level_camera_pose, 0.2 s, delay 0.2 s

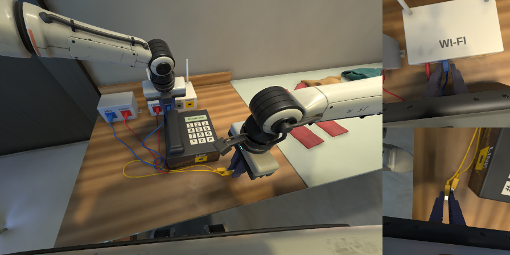R 137 407 162, 0 100 0, -22 0 98, 12. L -95 376 414, -7 94 34, 98 0 21, 24. Base. Head -4 50. Camera 424, 0 77 64, 100 0 0
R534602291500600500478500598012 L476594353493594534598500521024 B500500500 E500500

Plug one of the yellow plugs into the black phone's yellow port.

R537593292491600503462494592000 L478581350496594533598498519029
